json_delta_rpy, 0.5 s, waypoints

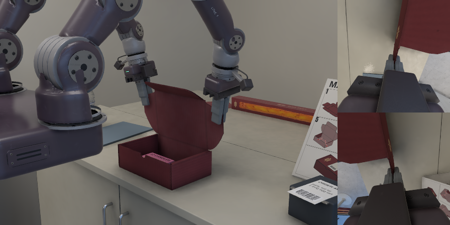R 517 -150 181, 9 21 -97, 100 2 9, 7. L 511 154 179, 10 -21 -97, -100 -2 -10, 7. Base. Camera -327 -924 486, 63 73 -25, 76 -65 -1

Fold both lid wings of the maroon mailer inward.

{"right": {"position": {"x": -11.5, "y": 2.0, "z": -2.0}, "rotation": {"roll": 3.1, "pitch": 0.3, "yaw": -17.2}, "grip": 0.00}, "left": {"position": {"x": -11.1, "y": -3.6, "z": -2.0}, "rotation": {"roll": -2.9, "pitch": 0.3, "yaw": 17.1}, "grip": 0.00}, "base": {"forward": 0.1, "left": -0.4, "turn_left": 0.0}}
